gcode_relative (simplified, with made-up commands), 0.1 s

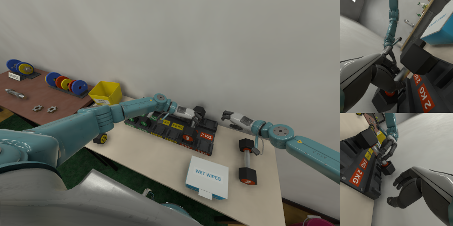R 590 -94 115, 49 26 -83, 25 87 42, 36, tips 15 21 124, 21 72 125, 4 72 125. L 537 59 92, 26 -53 -81, 6 84 -54, 14, tips 18 -27 125, 23 -55 124, 4 -58 124. Base. Head 23 49. Camera 122 30 621, 61 26 -75, 39 -92 0

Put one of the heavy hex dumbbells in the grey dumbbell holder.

T1 G91 G1 X0.0 Y0.0 Z0.0 A0.0 B0.0 C0.0 S35.9
T2 G91 G1 X0.2 Y0.7 Z-4.1 A1.9 B-0.2 C0.5 S0.2
